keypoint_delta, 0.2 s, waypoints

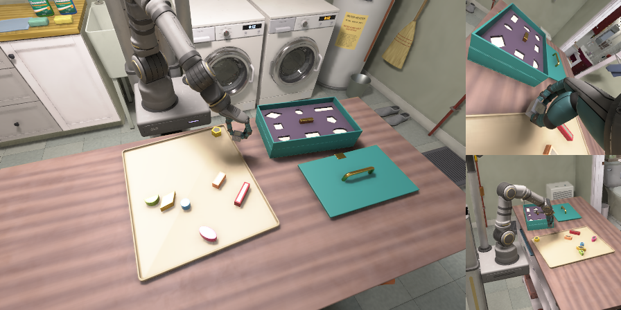R 25 521 532, 0 100 0, 95 0 -30, 23, tips 12 20 104, 20 55 106, 6 57 105. Base. Camera 1478, 1 76 65, 100 -2 0

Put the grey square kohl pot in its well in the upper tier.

R590480550513500488487500512t503514496i499491497m500494498 B500500500
